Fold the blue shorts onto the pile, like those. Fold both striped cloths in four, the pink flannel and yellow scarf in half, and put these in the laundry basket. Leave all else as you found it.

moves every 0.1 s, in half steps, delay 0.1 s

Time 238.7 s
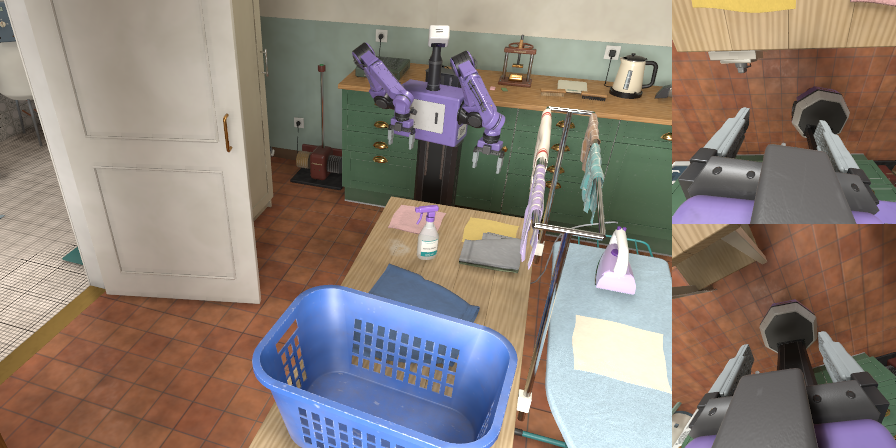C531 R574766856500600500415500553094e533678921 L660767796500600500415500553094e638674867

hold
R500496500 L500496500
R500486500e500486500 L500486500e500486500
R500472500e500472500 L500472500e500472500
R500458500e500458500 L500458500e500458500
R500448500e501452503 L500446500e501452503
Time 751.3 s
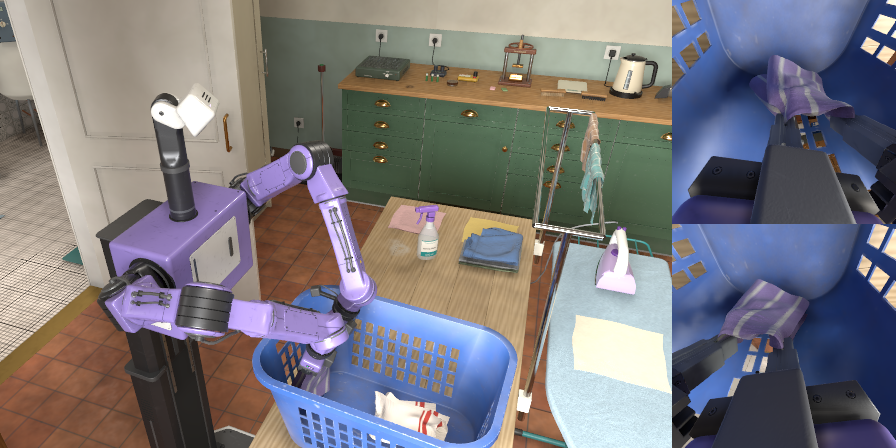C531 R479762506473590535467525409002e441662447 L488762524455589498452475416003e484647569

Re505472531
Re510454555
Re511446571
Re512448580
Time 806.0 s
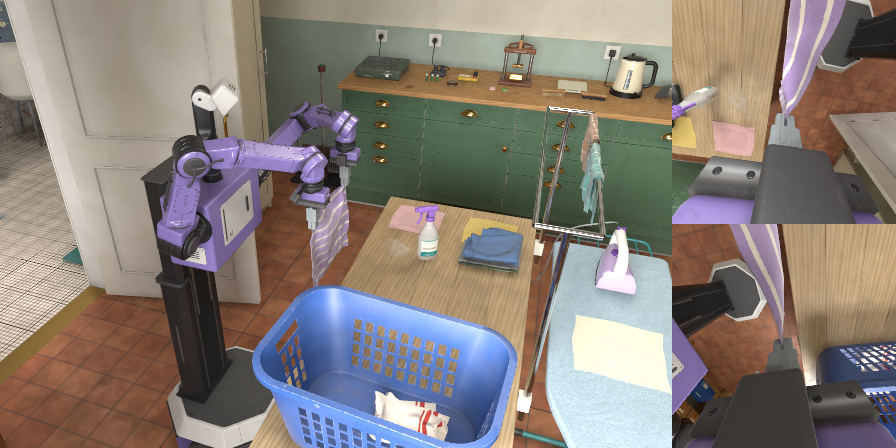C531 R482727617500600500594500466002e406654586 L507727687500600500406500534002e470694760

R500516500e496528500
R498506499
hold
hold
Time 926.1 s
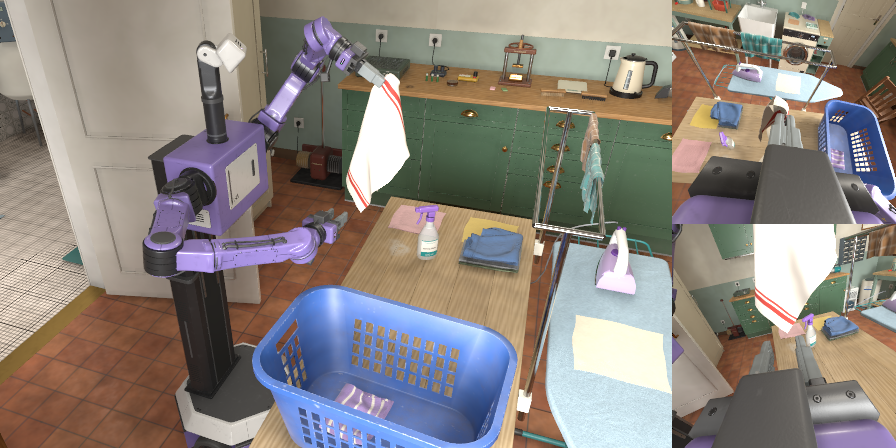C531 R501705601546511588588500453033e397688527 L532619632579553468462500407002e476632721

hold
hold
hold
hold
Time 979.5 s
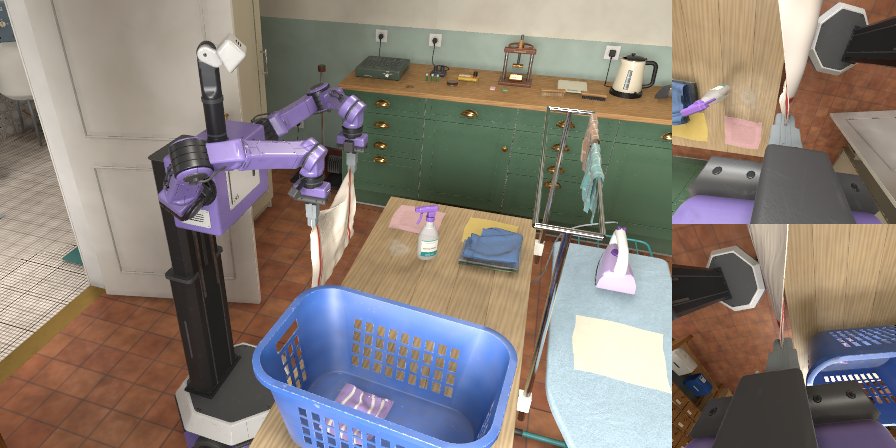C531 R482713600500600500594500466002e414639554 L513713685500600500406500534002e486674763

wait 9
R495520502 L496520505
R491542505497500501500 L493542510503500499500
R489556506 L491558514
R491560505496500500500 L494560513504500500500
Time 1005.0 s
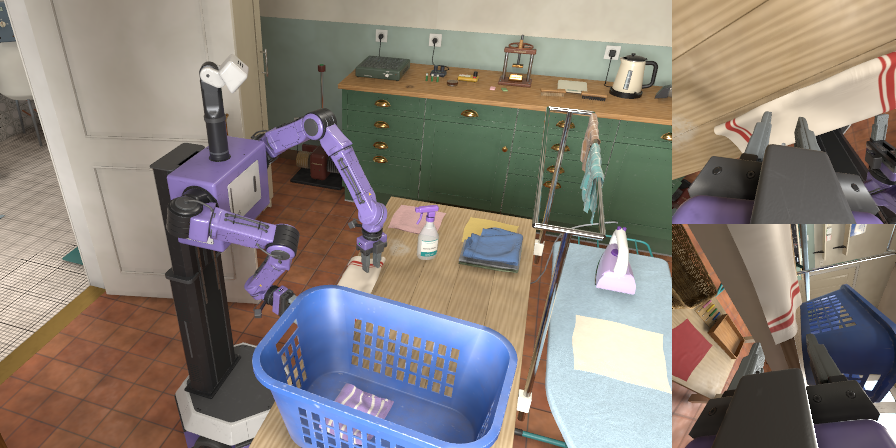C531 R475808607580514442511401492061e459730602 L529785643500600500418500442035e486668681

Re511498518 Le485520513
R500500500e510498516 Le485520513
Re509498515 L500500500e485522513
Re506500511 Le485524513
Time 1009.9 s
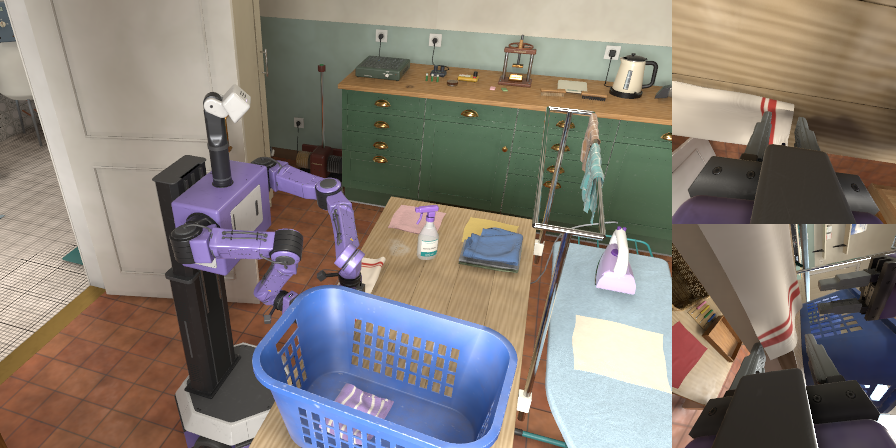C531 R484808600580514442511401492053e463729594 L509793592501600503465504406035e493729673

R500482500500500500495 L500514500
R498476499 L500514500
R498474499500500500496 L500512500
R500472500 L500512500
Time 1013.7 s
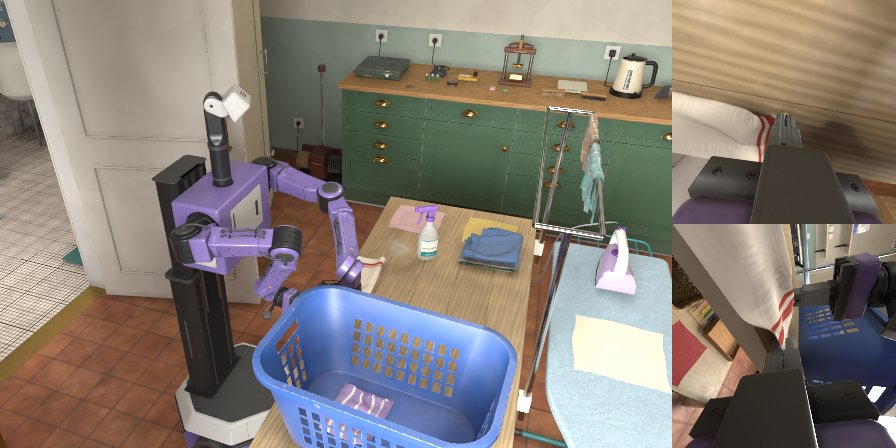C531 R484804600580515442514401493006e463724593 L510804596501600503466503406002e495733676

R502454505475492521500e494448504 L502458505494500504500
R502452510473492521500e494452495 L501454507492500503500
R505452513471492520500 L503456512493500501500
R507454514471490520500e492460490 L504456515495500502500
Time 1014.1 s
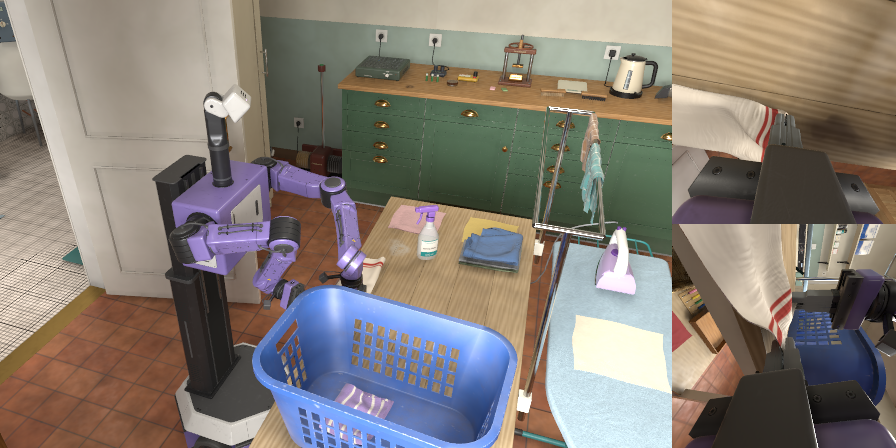C531 R484796601581517444526404508006e462717593 L510797597500600499466499406002e497730679

R508456517471490520500e490458502 L507458519495500502500
R508456521471488520500e489460499 L510458522494500504500
R507456528471488520500e489462499 L508460526494500504500
R511456529471486520500e488462503 L509460528494500504500
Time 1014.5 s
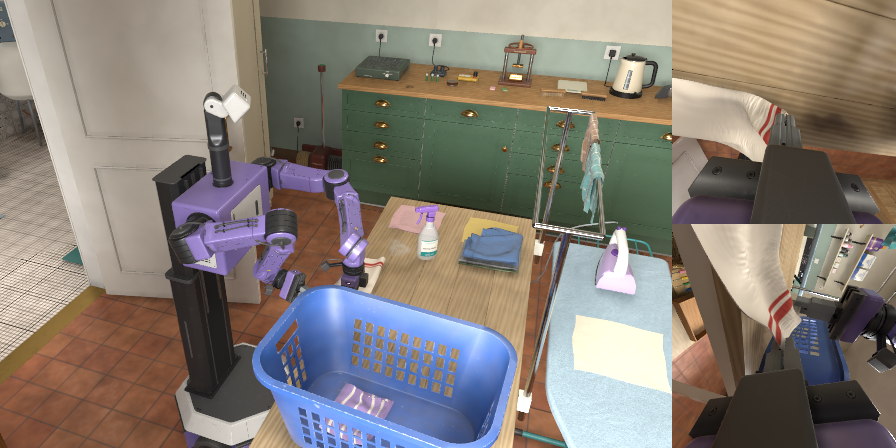C531 R486788605583517446537411528006e460710591 L512789601498600495466495406002e500726685

R512460532469484519500 L510462531495500502500
R513462534470484517500e490470502 L513466534495500502500
R514464537470484517500e489472504 L514466537495500502500
R515464540469482519500 L515468540492500503500
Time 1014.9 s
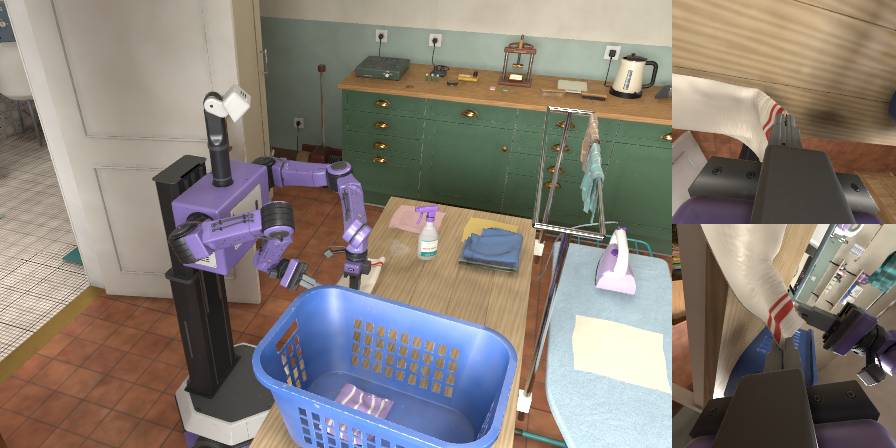C531 R488780611585518451543423548006e458703591 L514782607497600491466491406002e503723694

R515466544467480518500 L515468544492500503500e512496554
R516468547468480516500 L517470545494500504500e510500555
R518472548468480516500e496492498 L516474547495500502500
R519476549466478515500e494484508 L517478550495500502500
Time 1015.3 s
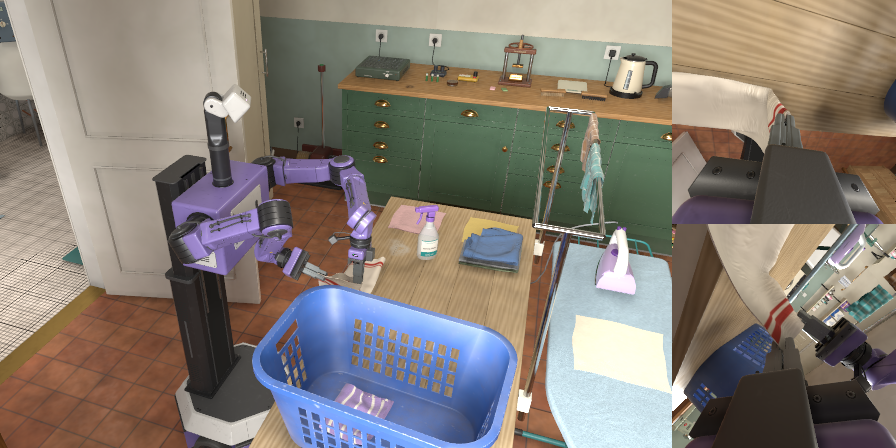C531 R491773620589519459544443569006e457700589 L517776616495599486467485407002e506721707

R520478553466478515500 L518480552494500504500
R519480555466476515500 L519480555494500504500
R520482558466476513500 L519482555494500504500
R521486556466476513500e504508502 L519488555495500502500
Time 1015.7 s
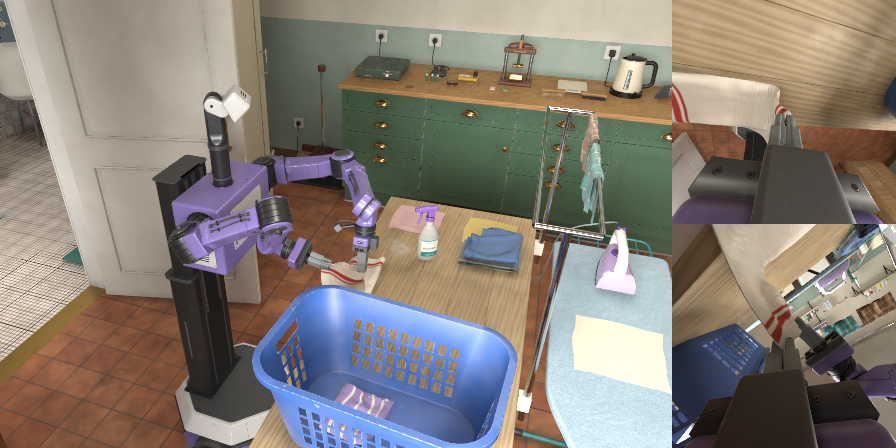C531 R495770630593520468537464585006e456699590 L521772626494598481467480408002e506721718

R520490558466476513500e505512509 L521492556495500502500
R520492558466476511500e508522502 L521494556494500504500
R520498558465476510500e508520506 L520496558494500504500
R520500558465476508500e507512514 L520500558492500503500
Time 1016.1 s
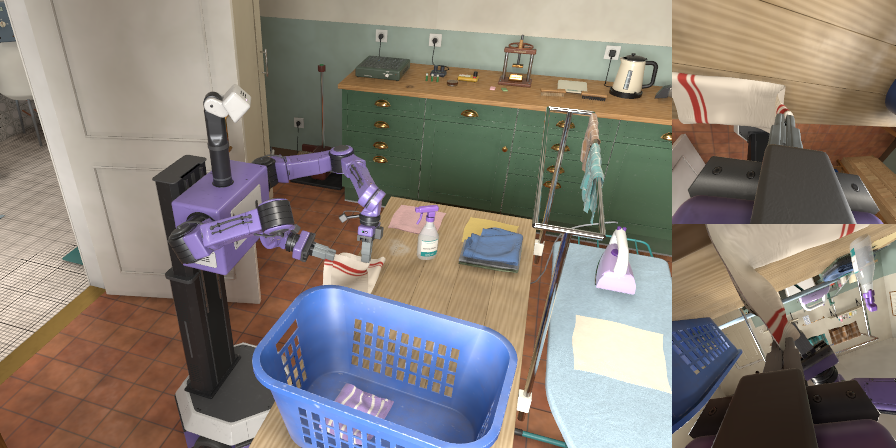C531 R499768641595521477526487596006e457702591 L524771637492597477467476409002e505722729

R520502558465474508500e503502523 L521502556493500501500
R520504558464474507500e502498525 L521504556495500502500
R520508558464476506500e502500529 L519508555495500502500
R519512555464476506500e501502531 L519510555494500504500
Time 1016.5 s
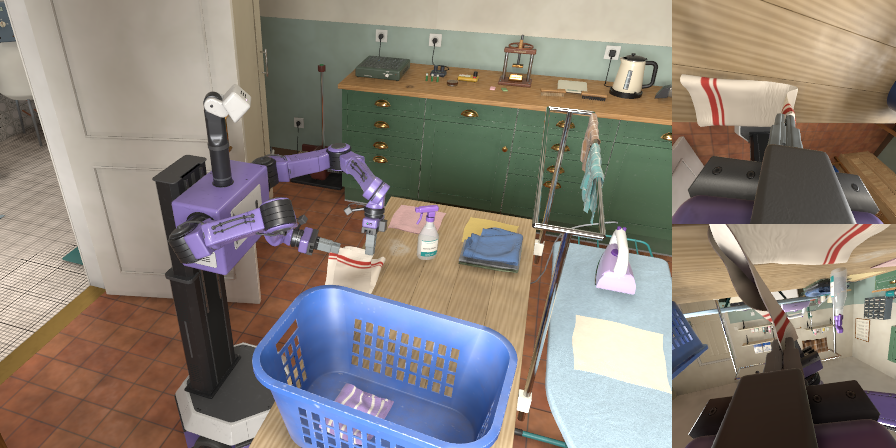C531 R502769651597521487512507599006e458702595 L528771646491596473468472410002e503724737

R518514552465476504500e505512522 L518512552494500504500
R519516550465476504500e509526513 L519514550494500504500
R517520550465478504500e512534508 L518518548495500502500
R516522547465478504500e511536509 L517522545495500502500
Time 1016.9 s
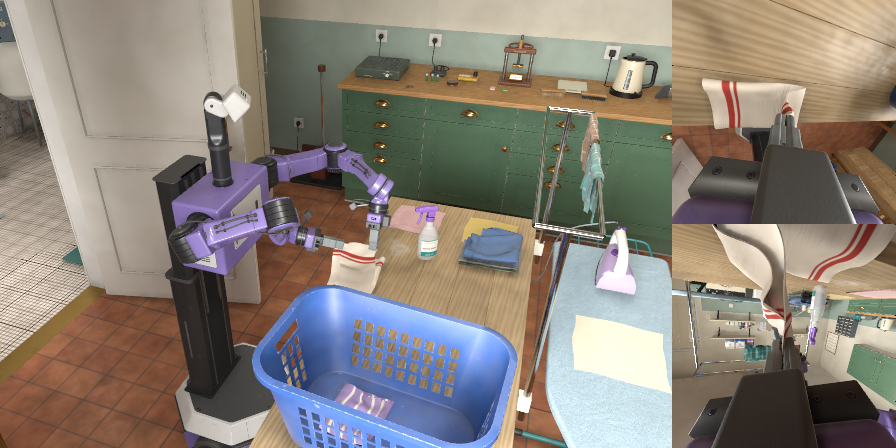C531 R506772662598522497496533594006e459706600 L532774657489594469468467411002e499727748

R515524544466478502500e509534509 L515524544495500502500
R516526542467480500500e509534509 L516524542495500502500
R515530540467480500500e508534510 L514526542495500502500
R513530539467480500500e508534512 L514526537495500502500
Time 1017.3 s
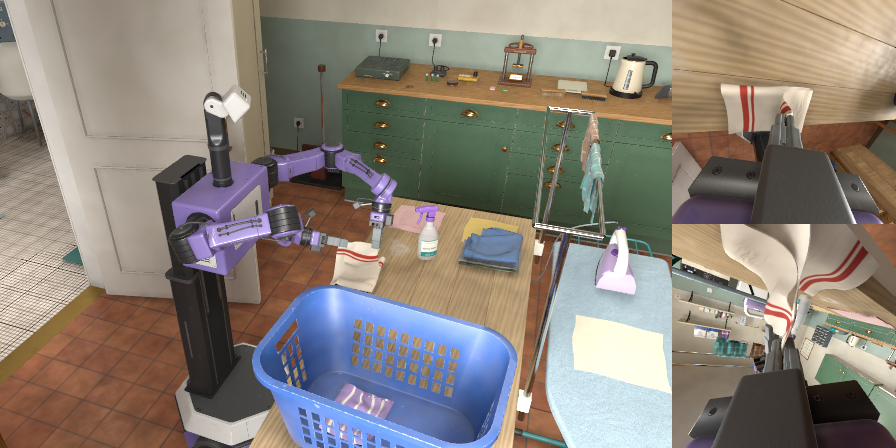C531 R509777670597523504484552584006e461713602 L535779665488593465469463412002e495730754

R510532535467480500500e506532511 L513528534494500504500
R510534531468482498500e505534513 L512530532492500503500
R509536528468484498500e505534509 L510534531
R510536527468484498500e504534511 L509534528495500502500
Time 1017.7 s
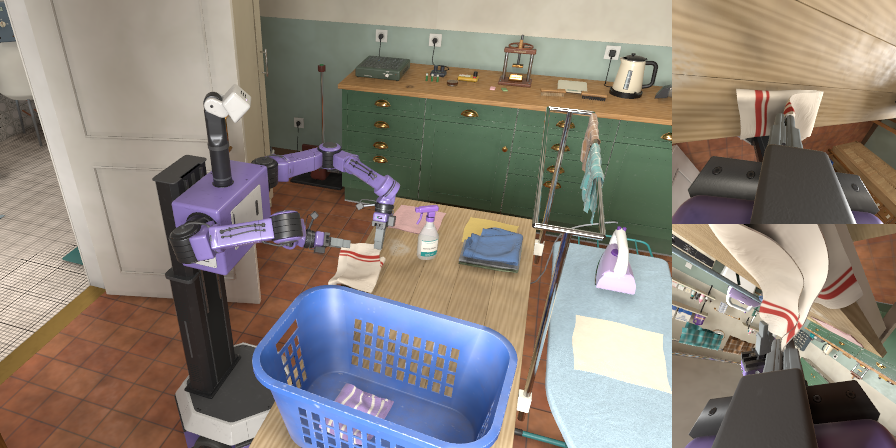C531 R511783676597524510476567570006e462717603 L537783670486591462469459414002e493732757

R509538524468484498500e503534508 L507534523495500502500
R508538521469484497500e502536510 L506534520493500501500
R504540520469486497500e501538512 L507536519493500501500
R504538515469486497490e501534507 L506536516495500502500
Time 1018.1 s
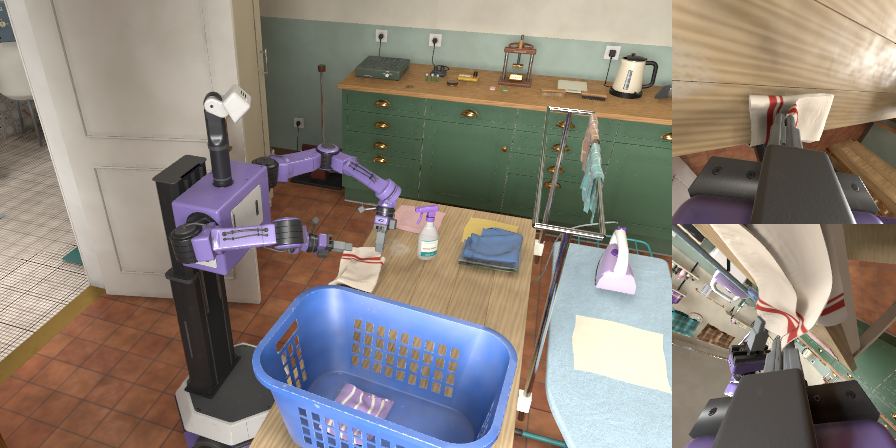C531 R513791681596525515471582550006e463726606 L538791675485589458470455416002e490734760

R502526510479490497500 L502526510
hold
R500502500 L500500500
hold
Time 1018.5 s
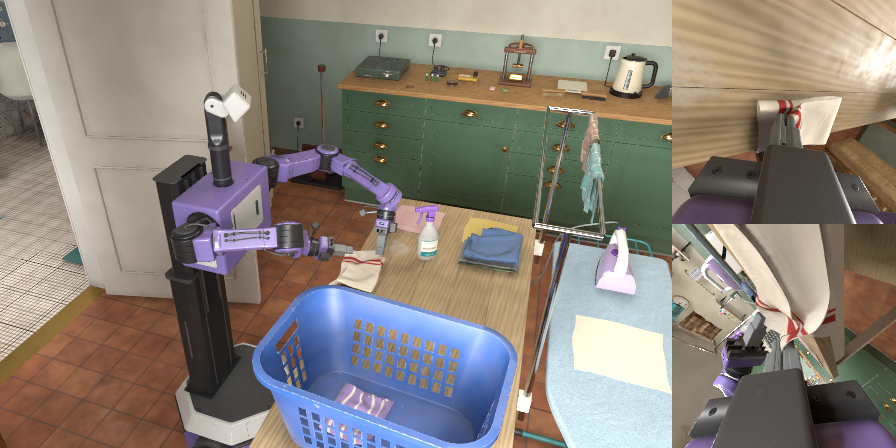C531 R514794682595525517470586541005e463729607 L539794677484589457470454417002e490735761

hold
hold
hold
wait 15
R499510502489498499500e500516500 L501510503495500502500e500502500
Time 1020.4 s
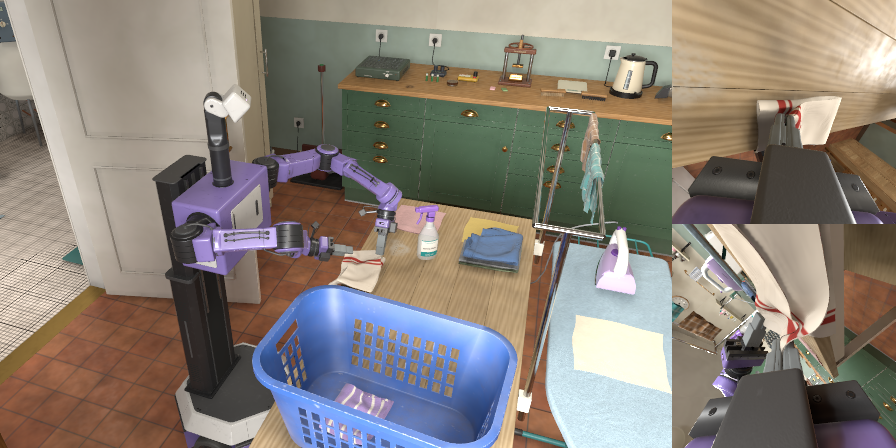C531 R514794682595525517470586541005e463729607 L539794677484589457470454417002e490735761

R500520504481496498500e499528497 L502520505492500503500e497512503
R499528506475494497500e499534497 L502526505490500502500
R501528507476492495500e498536495 L502526505492500503500
R499528506475490497500e497538497 L502526505492500503500
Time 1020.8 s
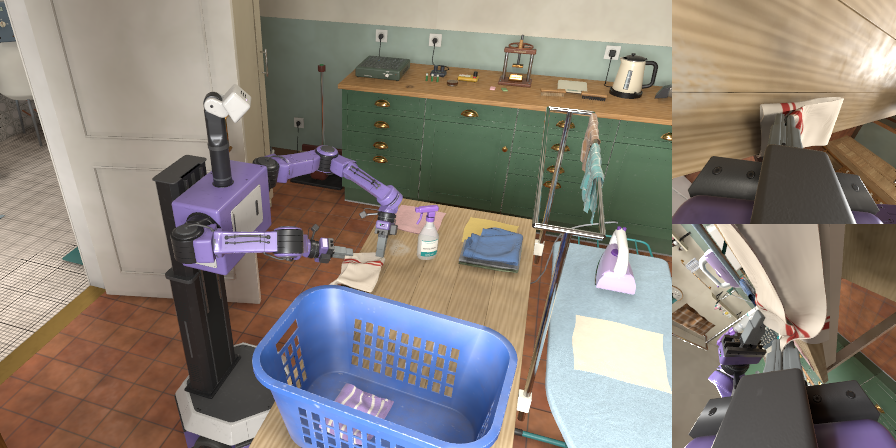C531 R514798683595526516471592527005e463734606 L539798678483586452471449419002e489738761

R499524506478492496515e496532498 L502524505492500503500
R500514504484494497500e498516499 L500518504
R499504502e500504500
R500496500e501498498
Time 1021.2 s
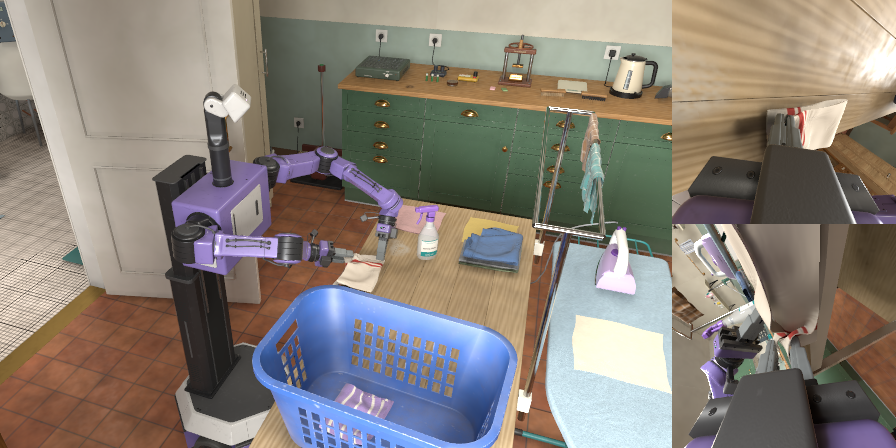C531 R514802684595526517472595516020e462738606 L539802678482584449472446421002e488739762

R498496499e500502496
R488496497e500502496
R476496495e500502496
R466494493e501502489
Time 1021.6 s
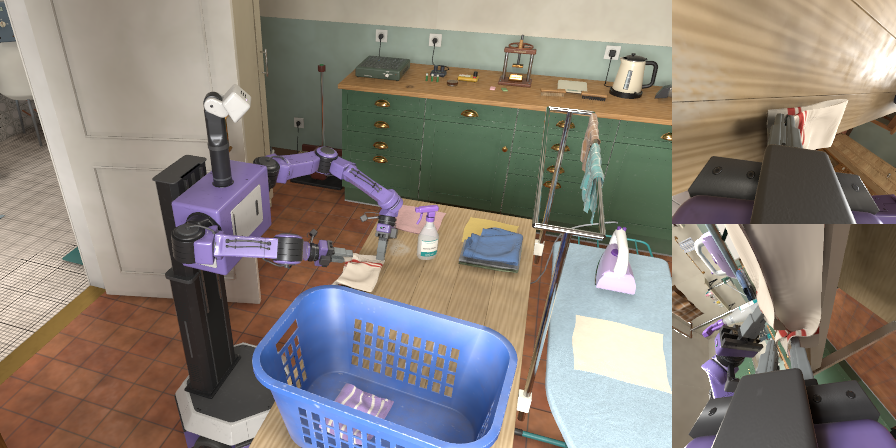C531 R512801684595526517472595516020e462738605 L539802678482584449471446421002e488739762

R463492494e500508491
R461492493
R464494492
R476496495
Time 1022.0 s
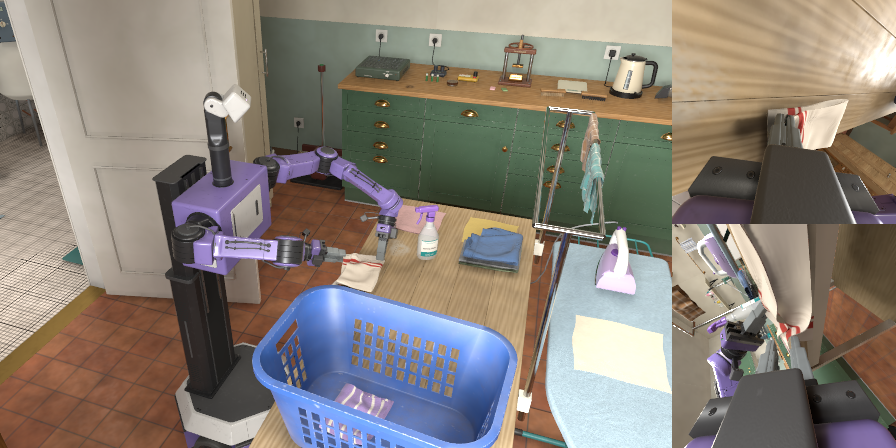C531 R505799682595526518471594516020e462739603 L539802678482584449471446421002e488739762

hold
hold
R500500500
hold
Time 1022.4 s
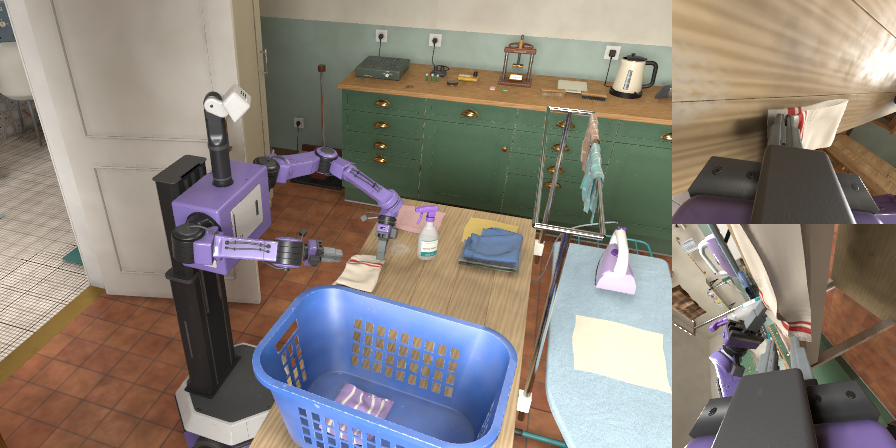C531 R503799682595526517472595516020e462740603 L539802678482584449471446421002e488739762

hold
hold
hold
L498500499
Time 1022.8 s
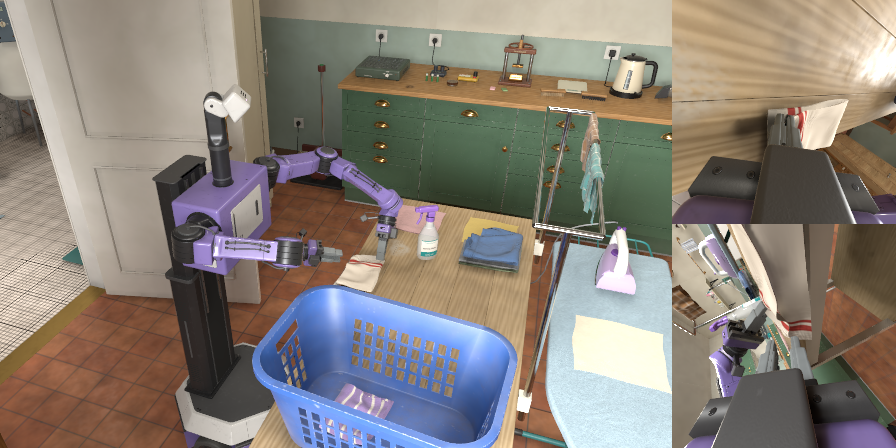C531 R503799682595526517472595516020e462740603 L539802678482584449471446421002e488739762

hold
hold
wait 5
R498498499 L500498500500500500507
R496498500 L500498500500500500513
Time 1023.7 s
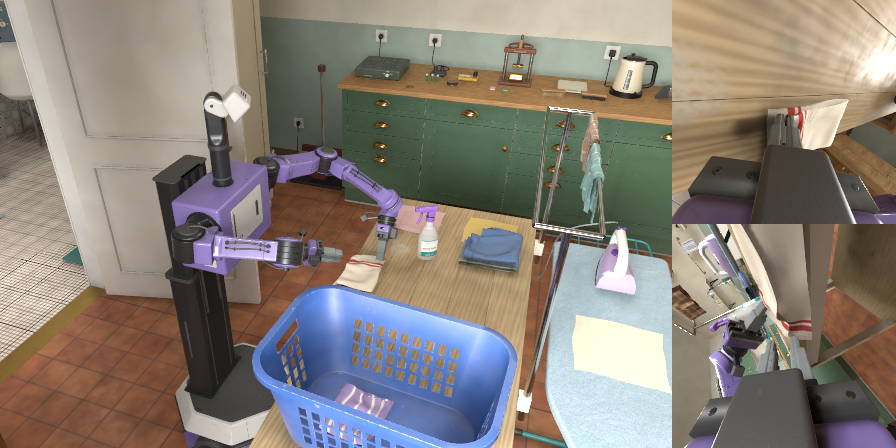C531 R503799682595526517472595516020e462740603 L539802678482584449471446421002e488739762

R494498499
R492498498 L500498500500500500504
R491500496506504501500 L500496500
R488500492514508502503 L501494503
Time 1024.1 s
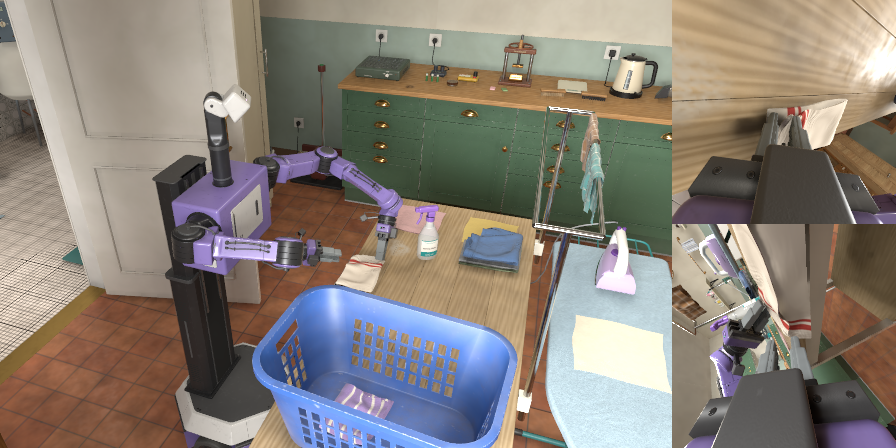C531 R502799682595526517472594517020e462740602 L539801678482584449471446421019e488739762

R484500486522512504500 L502494510503500499500
R480502482527514504500e492540474 L503492517
R478502477529516504500 L503490521503500499500
R477502474531516503500 L503488521503500499504
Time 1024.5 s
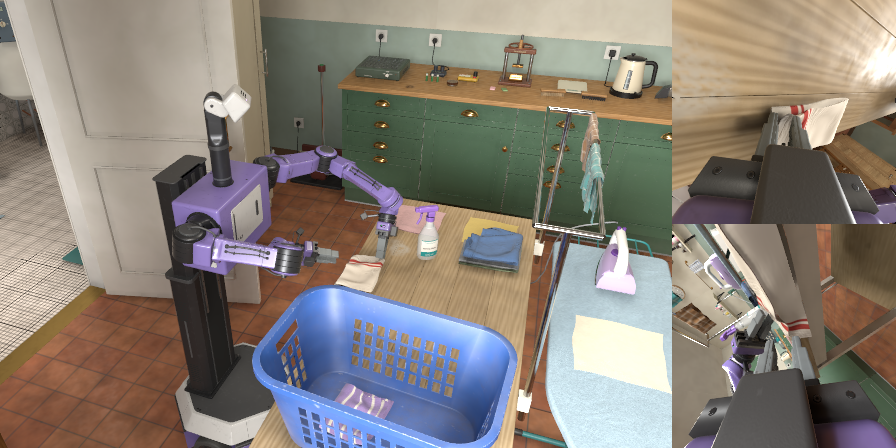C531 R499799679596526513471589534023e461747598 L540800681482585450471447420019e488738763

R480500476533516504500 L501488516505502498500
R483502479534514502503 L499488511508504497500
R486500483534514502500 L497484505509506495500
R490498484535516501500 L496482505511508496500
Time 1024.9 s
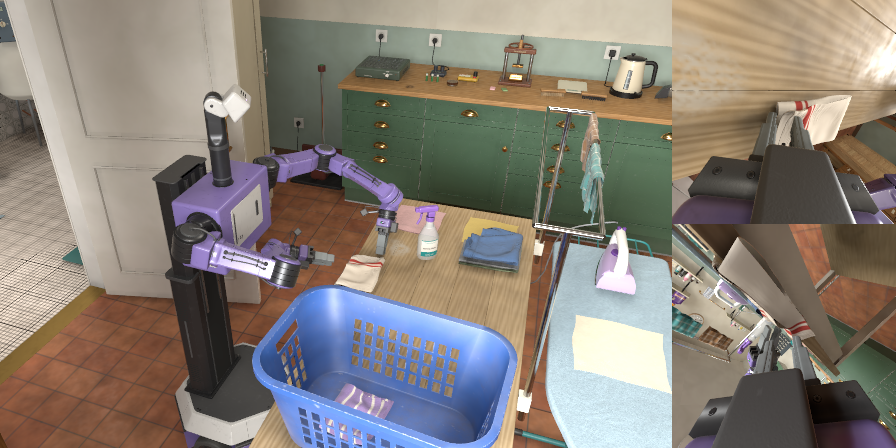C531 R495799675596526510474579556026e459753594 L540797684483587454469451419023e487736764

R490498484535516501500e492520490 L494480504511510494500
R490498484537516502500e498506495 L492480503511510494504
R491498485537514502500e501498498 L491478505511510494500
R493496486537516502500e497506497 L491478505511510496500
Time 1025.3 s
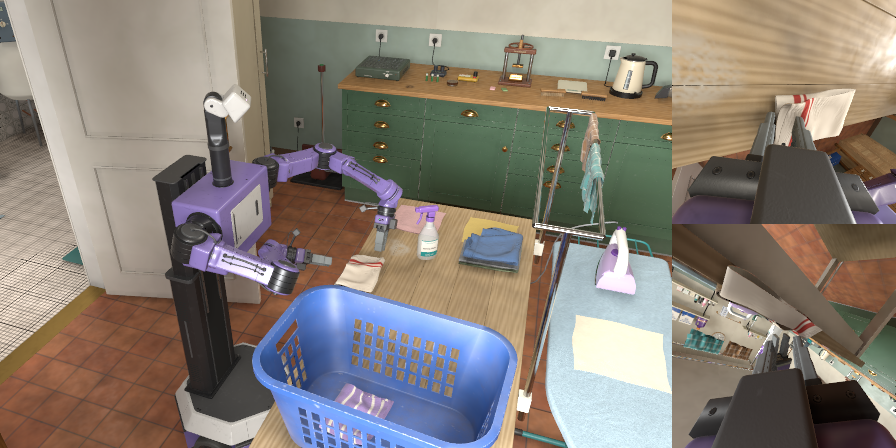C531 R494799672597525506479565573026e458755592 L539794684483590461463457418027e487735763

R492496488537516502503e493514492 L491476505511510494500
R491498487536516503500e493514492 L489480504511510494503
R491500487536516503500e496510494 L488480503511510494500
R492498488537516502500e498506495 L487484505511510496500
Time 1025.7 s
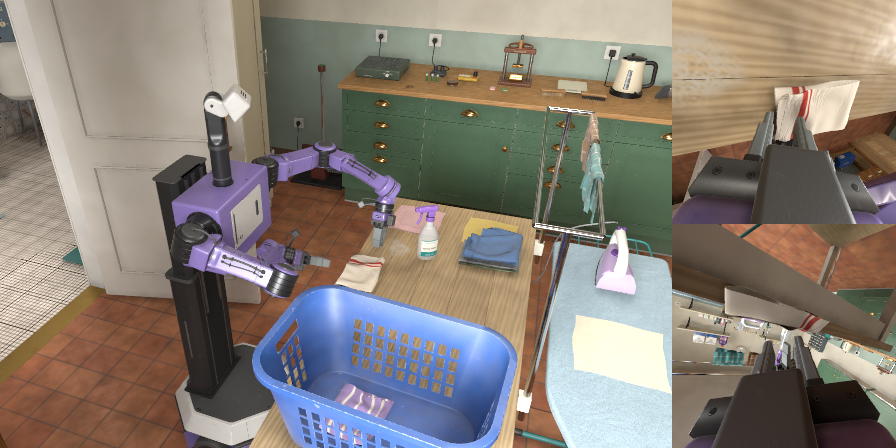C531 R492799669597526502487543589029e457757591 L537790685485594469455466417030e488733763

R494498489538516500500e493514492 L488486503511514496500
R495498487536516499500e491516491 L488488503509520495500
R493500486536514499500e494512495 L485488504508524493500
R492500488535514496503e496510498 L483488503508526493500
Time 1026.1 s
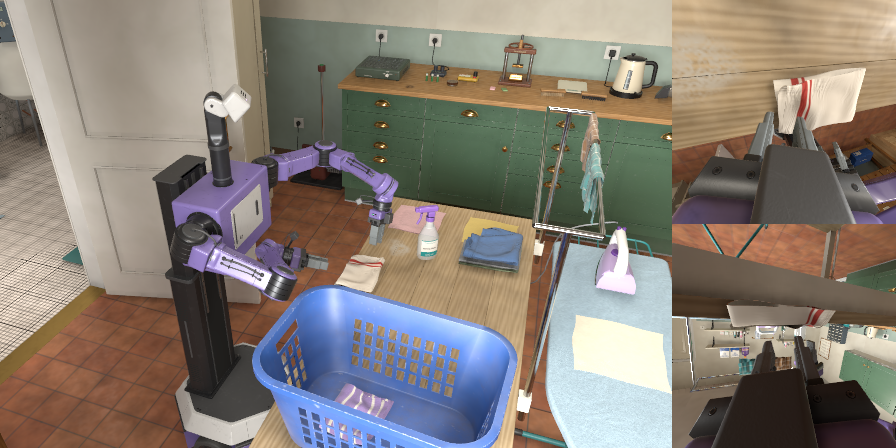C531 R491798667597526498496520598029e456760590 L534787686485596477445472421030e488732763

R492500490535514496500e493514497 L482488505506526492500
R493500490534516498500e490518498 L481490502505526494503
R494500489534516498500e487520494 L480492504507524494500
R494500489532514497500e489518495 L481492502507524494500
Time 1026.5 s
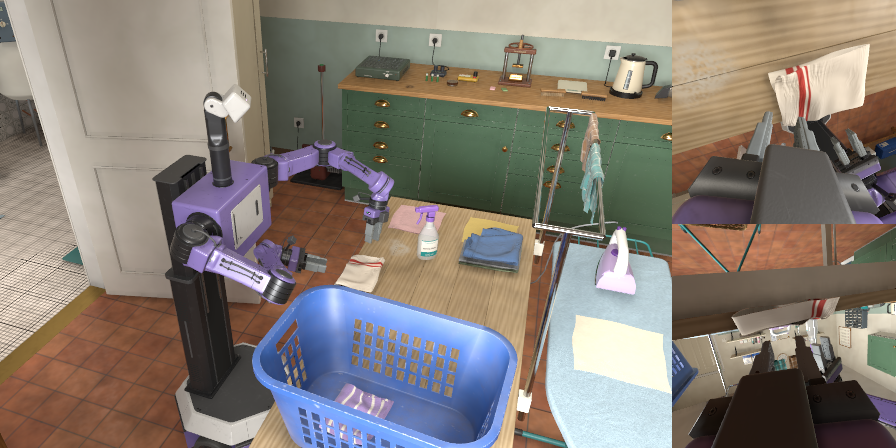C531 R489798665597525494506498600032e454762589 L531785687486598483431478431033e488731763

R494500489532514497500e490518493 L480492504507524494500
R496502489530514496503e491516496 L479492502505522494500
R495502491529514498500 L479494503505522494500
R495500491529512498500 L479494503505522494500
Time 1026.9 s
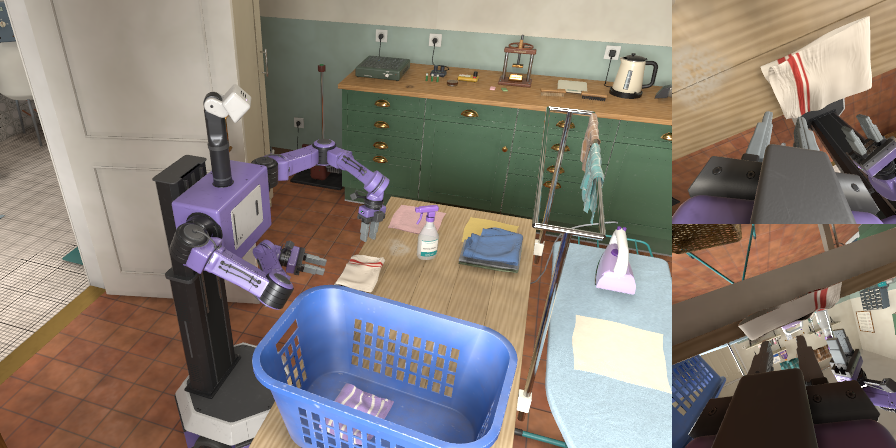C531 R489799663597524491515477596035e452766588 L527784687488599489421484441033e488730764

R495500491529512498500e490514493 L479494503507522494500
R497502492529512498500e495508497 L477496503507522494500
R497502492529512498500 L477498503507520494500
R497502492528512497500 L479498503504520495500
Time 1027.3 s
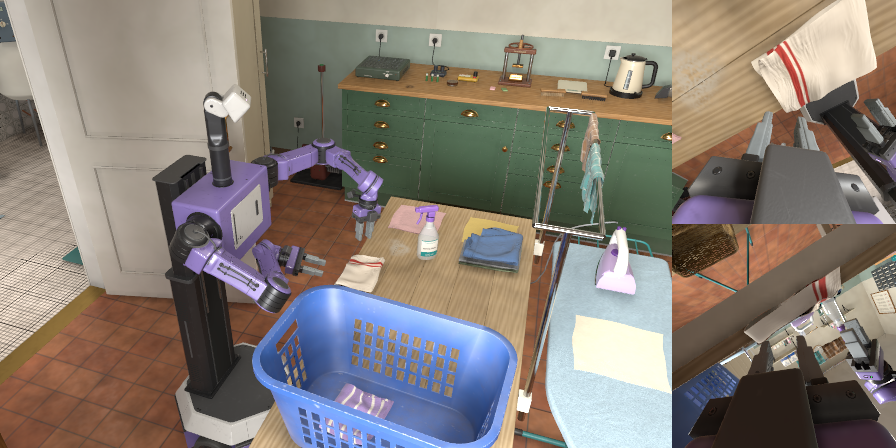C531 R488799661596526488522459589035e450768587 L523783688491599494413489453033e487730764

R498500495519508498500
L494498499501506498500
hold
hold
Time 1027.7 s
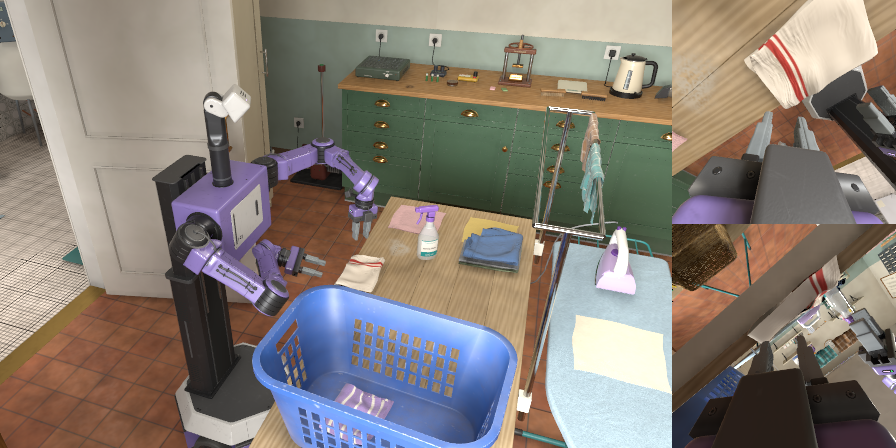C531 R488799661596526487524452584035e449770587 L521783688492600496410491458033e487730765

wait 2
R498502499e501492503 Le500500500
Re500486504 L500502500e500494500
Re500480504 Le500488500
Re499476506 Le500482500
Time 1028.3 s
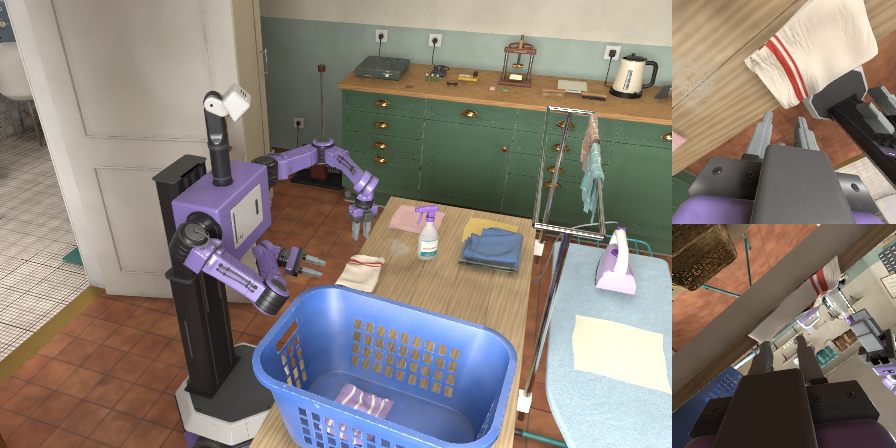C531 R488799661596525487524452584035e449768587 L521783688492600496410491458033e487729765

Re498472508 Le500478500
Re498468508 Le501474498
Re496466509 Le501470498
R500502500e495464511 Le501468498
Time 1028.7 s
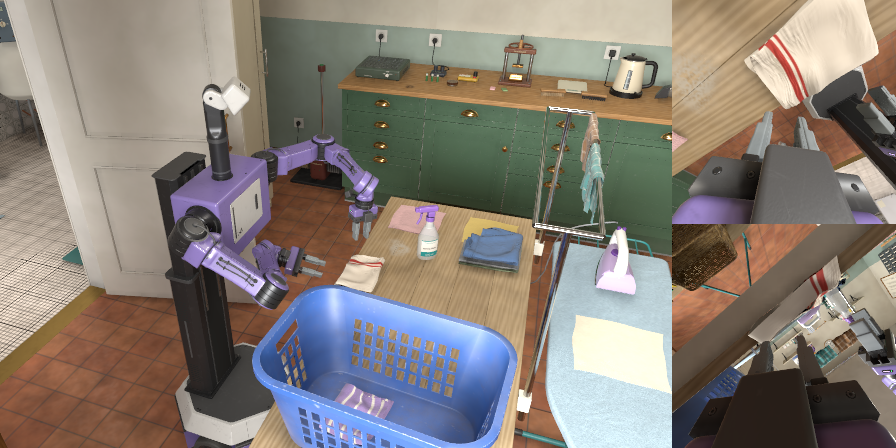C531 R488799661596525487524452584035e449762588 L521783688492600496410491458033e487724765

Re497460512 Le501466498
Re496460514 Le502468496
Re496460514 Le502466496
Re496460514 Le502466496
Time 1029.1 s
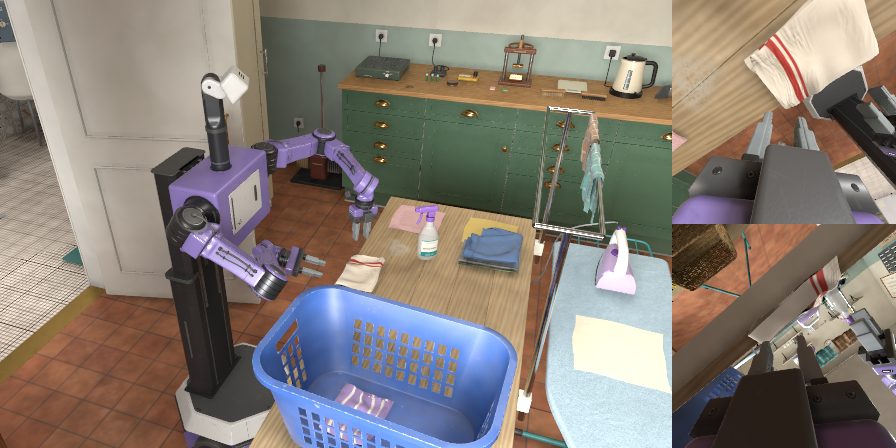C531 R488799661596525487524452584035e448755591 L521783688492600496410491458033e487718764

Re495462515 Le503466495
Re495462515 Le503468495
Re493462515 Le503468495
Re492462516 Le503468495
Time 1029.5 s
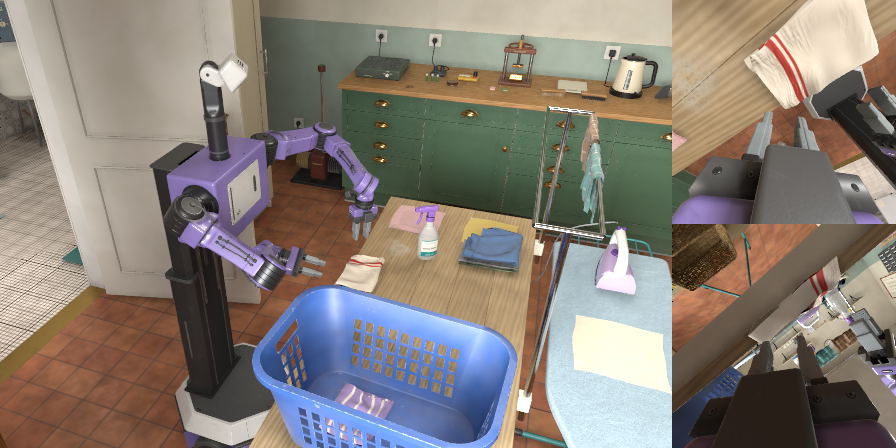C531 R488799661596525487524452584035e447748594 L521783688492600496410491458033e487712763

Re492464516 Le503468495
R500498500e493468515 L500498500e503472495
Re495474511 Le503478495
Re496480509 Le502482496
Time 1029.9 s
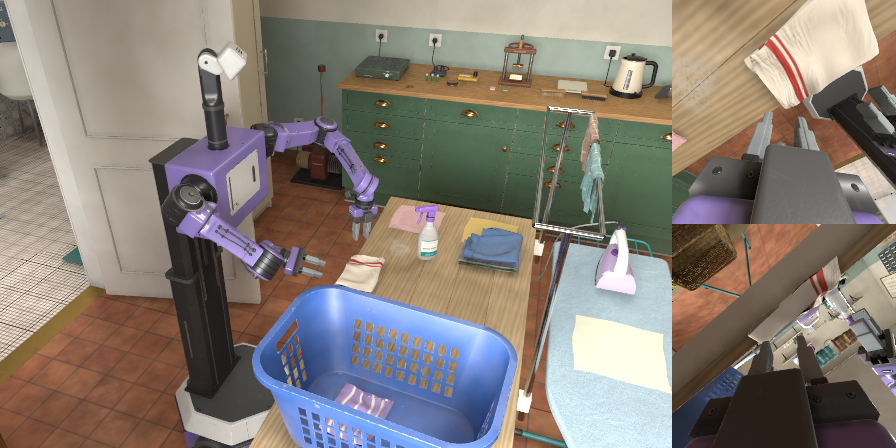C531 R488799661596525487524452584035e446743596 L521783688492600496410491458033e488707762

Re497484507 Le502486496
R500498500 L500498500
hold
hold
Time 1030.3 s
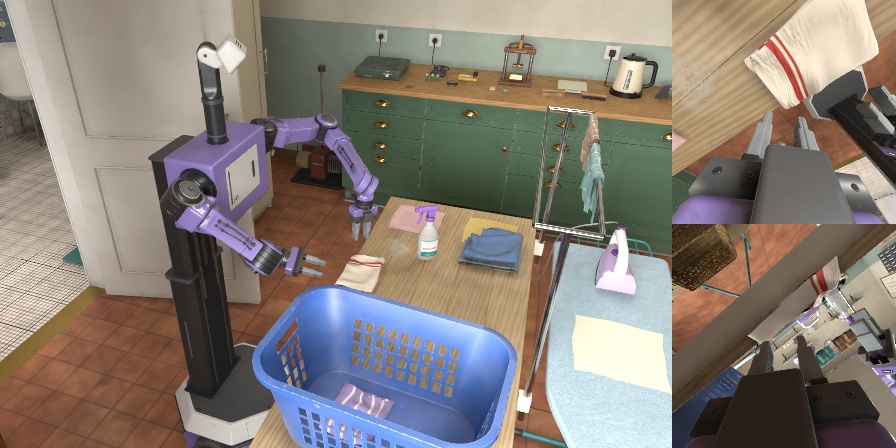C531 R488799661596525487524452584035e445740598 L521783688492600496410491458033e488704762

hold
hold
Le505480498
Le512464492
Le516454490
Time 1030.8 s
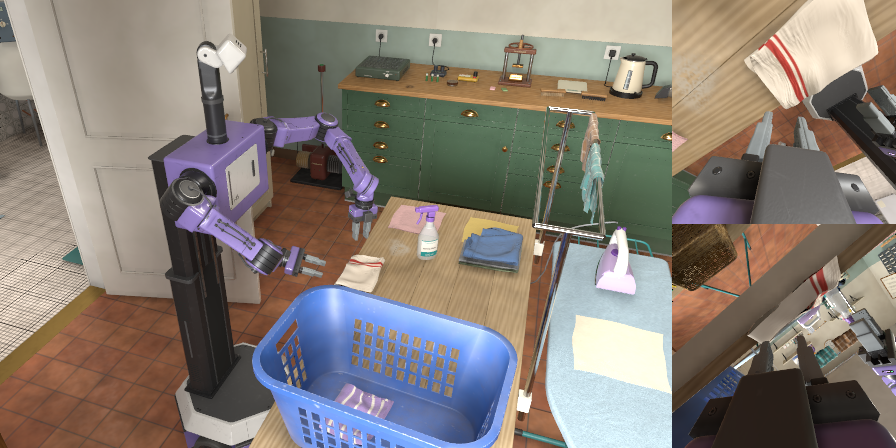C531 R488799661596526487524452584035e445739598 L521783688492600496410491458033e489701761

R498500499 L498500499e517450488
Le515452487
Re501496503 Le517450482
Re503496503 Le516446479
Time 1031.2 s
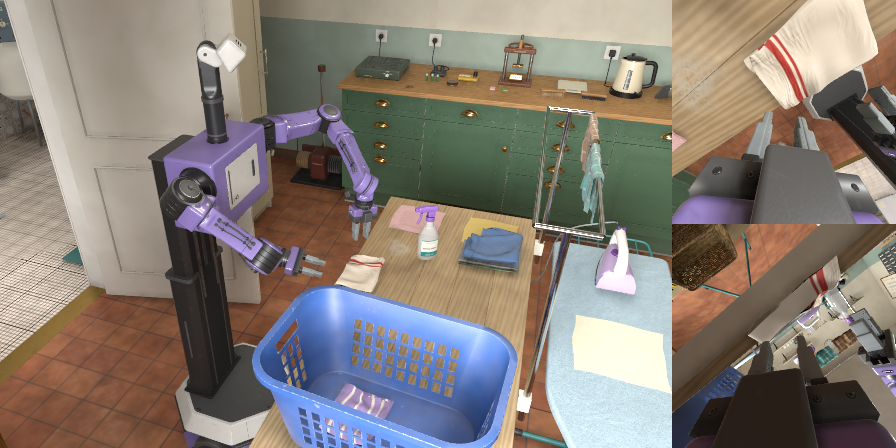C531 R488799661596526487524452584035e445739598 L521783688492600496410491458033e492692759

Le517444473
Le517442468
Re497504497 Le515438463
Le516438457
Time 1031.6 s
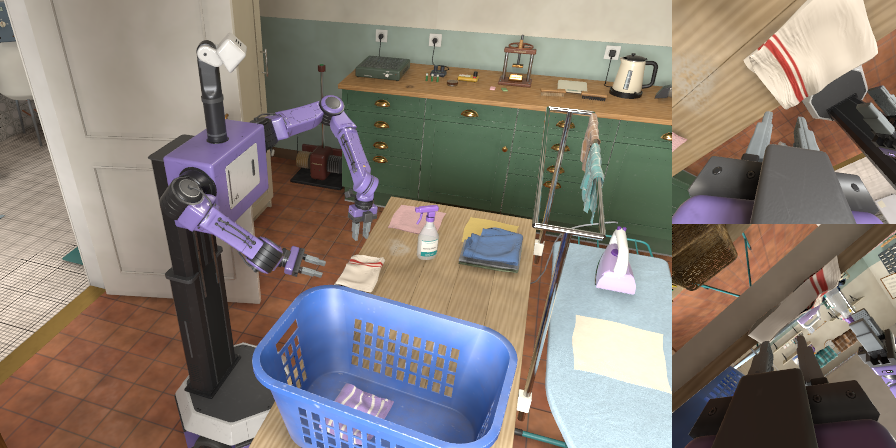C531 R488799661596526487524452584035e445739598 L521783688492600496410491458033e495681753

Le513432449
Le509446456
hold
L500498500
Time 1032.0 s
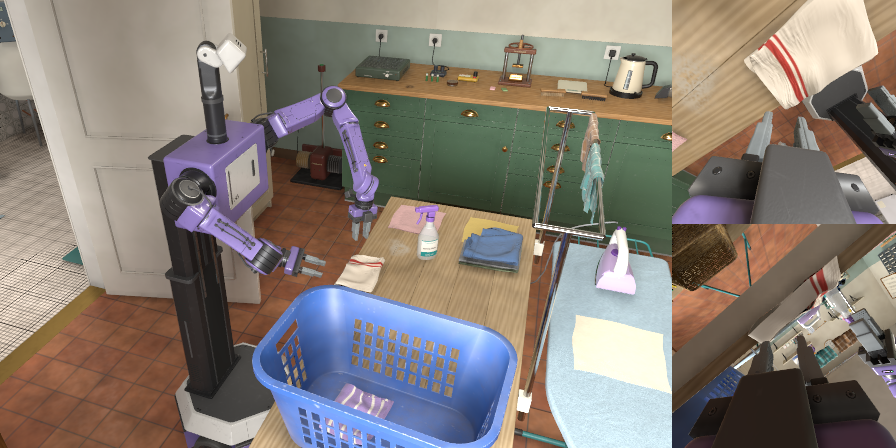C531 R488799661596526487524452584035e445740598 L521783688493600496410492458033e497672746

hold
hold
hold
R501500498507504499503 L486506502500506491503
